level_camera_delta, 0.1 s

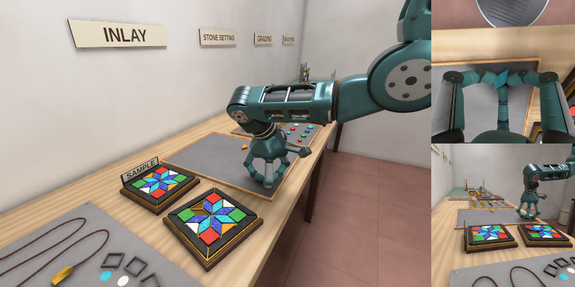R 124 343 476, 0 100 0, -92 0 -38, 18, tips 0 -21 137, 14 8 136, -13 8 136. Base. Camera 352, -2 41 91, 100 5 0

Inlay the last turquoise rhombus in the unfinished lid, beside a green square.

R500494500500500500485t500508496i494496496m507496495 B500500500
